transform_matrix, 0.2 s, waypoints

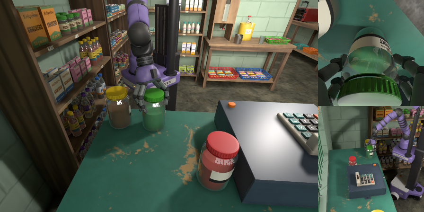R 327 448 98, 4 34 -94, -100 9 -1, 76, tips 20 -47 147, 18 46 147, -18 43 147, -18 -48 146. Camera 667 853 453, -55 -61 -56, -75 66 1
matrix: -0.075 -0.996 0.042 0.327 -0.936 0.085 0.341 0.448 -0.343 -0.014 -0.939 0.098; gripper: 0.076; thumb: 0.020 -0.047 0.147; index: 0.018 0.046 0.147; middle: -0.018 0.043 0.147; ring: -0.018 -0.048 0.146

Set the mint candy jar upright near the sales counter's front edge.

matrix: -0.075 -0.996 0.043 0.327 -0.936 0.085 0.340 0.448 -0.343 -0.014 -0.939 0.099; gripper: 0.081; thumb: 0.020 -0.049 0.147; index: 0.018 0.049 0.147; middle: -0.018 0.047 0.147; ring: -0.018 -0.051 0.147
